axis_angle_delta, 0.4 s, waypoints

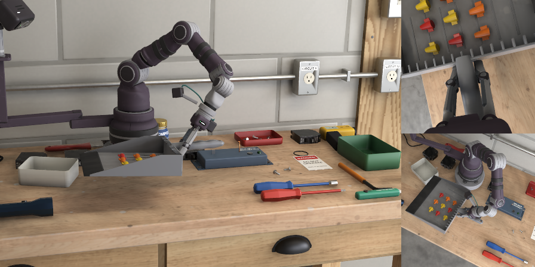R 247 67 103, 7 -58 -81, -99 5 -12, 20. Camera 1731 -300 608, -92 26 -29, 27 96 2

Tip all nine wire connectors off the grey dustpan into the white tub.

position: -0.8 -3.4 2.0; rotation: -0.13 -0.93 -0.35 12.4; gripper: 0.0
